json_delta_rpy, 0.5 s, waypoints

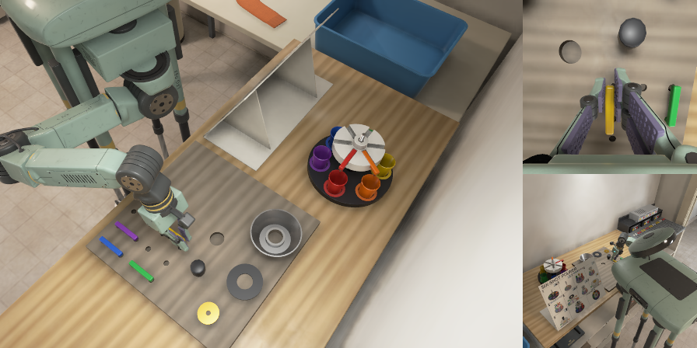R 589 -173 952, 25 5 -97, 22 -98 0, 11. Base. Camera 958 -302 1826, -37 37 -85, 67 74 4

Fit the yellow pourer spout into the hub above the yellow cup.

{"arm": {"position": {"x": 49.5, "y": 89.2, "z": 52.6}, "rotation": {"roll": -0.1, "pitch": 0.2, "yaw": 4.9}, "grip": 0.05}, "base": {"forward": 0.0, "left": -0.1, "turn_left": 0.0}}
